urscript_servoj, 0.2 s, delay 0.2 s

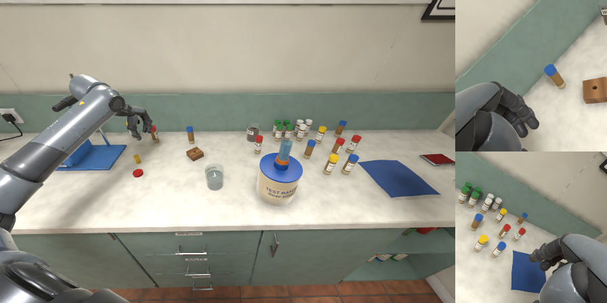R joints 4 126 22 115 112 -64 38, 520 -313 376, 0 0 -100, 100 0 0, 96, tips 17 -13 122, 29 106 123, 6 107 125, -18 107 121. L joints 2 74 17 104 67 -76 18, 535 533 186, 0 0 -100, -99 -14 0, 36, tips 17 -21 123, 26 -73 125, 6 -73 124, -13 -40 67. Torso joints 656. Head 21 39. Camera 130 31 543, 73 28 -62, 36 -93 0
servoj([0.0684, 2.1980, 0.3786, 2.0017, 1.9471, -1.1209, 0.6594]) # right
rq_move(0) # right
set_thumb([0.017, -0.013, 0.122]) # right
set_index([0.029, 0.106, 0.123]) # right
set_middle([0.006, 0.107, 0.125]) # right
set_ring([-0.018, 0.107, 0.121]) # right
servoj([0.0282, 1.2966, 0.2981, 1.8174, 1.1750, -1.3302, 0.3084]) # left
rq_move(160) # left
set_thumb([0.017, -0.021, 0.123]) # left
set_index([0.026, -0.073, 0.125]) # left
set_middle([0.006, -0.073, 0.124]) # left
set_ring([-0.013, -0.040, 0.067]) # left
set_torso([0.656])
set_head([0.3691, 0.6747])

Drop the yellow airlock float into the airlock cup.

servoj([0.0681, 2.1976, 0.3776, 2.0028, 1.9456, -1.1202, 0.6600]) # right
servoj([0.0008, 1.2542, 0.2708, 1.6127, 1.1237, -1.2099, 0.2075]) # left
